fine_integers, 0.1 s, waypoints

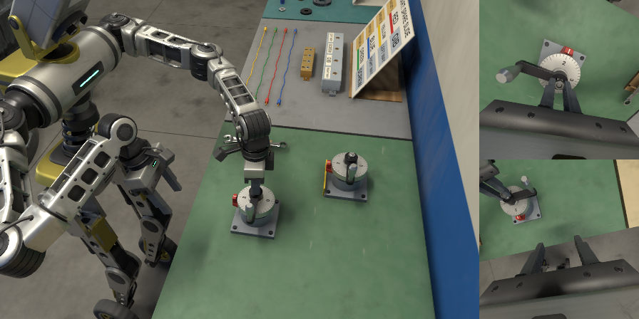R 408 -169 1072, 38 6 -92, 15 -99 0, 58. L 555 -9 993, 0 0 -100, -29 96 0, 16. Base. Camera 798 -647 1780, -29 64 -71, 93 37 -4
40798,-16912,107158,-30447,-2273,-6064,5774,55469,-861,99263,-4658,31052,31,1629,0,0,0

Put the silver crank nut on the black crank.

40776,-16940,107133,-30443,-2458,-6022,5774,55465,-1017,99251,5548,30896,14,0,-48,0,0
